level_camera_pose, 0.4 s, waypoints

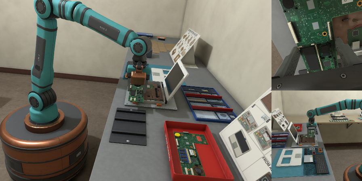R 45 428 925, 0 100 0, 100 0 -4, 71. Camera 478, 4 43 90, 100 -9 0
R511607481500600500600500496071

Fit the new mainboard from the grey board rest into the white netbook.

R517609504500600500600500496065
